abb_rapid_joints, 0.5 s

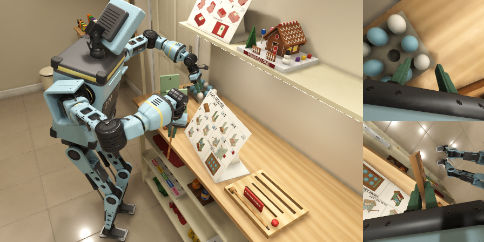R joints 112 46 -88 100 106 -95 -38, 457 -215 216, -14 11 -98, -99 -7 13, 9. L joints 121 68 -123 91 91 -51 12, 535 462 92, 34 -7 -94, -19 -98 1, 53. Torso joints 480. Base. Camera 630 -1192 999, -11 81 -58, 99 14 1
T_ROB_R: MoveAbsJ [112.5,45.9,-88.4,100.3,105.6,-94.8,-38.0], vmax, fine, tool0;
T_ROB_R: g_MoveTo 8.6;
T_ROB_L: MoveAbsJ [121.0,68.2,-122.5,91.3,91.5,-51.1,11.7], vmax, fine, tool0;
T_ROB_L: g_MoveTo 53.3;
Set_torso [480.5];
Set_base [0.0,0.0,0.0];

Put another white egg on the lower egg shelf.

T_ROB_R: MoveAbsJ [112.4,45.9,-88.4,100.3,105.7,-94.8,-38.1], vmax, fine, tool0;
T_ROB_R: g_MoveTo 0.0;
T_ROB_L: MoveAbsJ [119.4,67.7,-122.6,90.7,90.9,-49.5,11.8], vmax, fine, tool0;
Set_base [-0.2,-0.2,0.0];
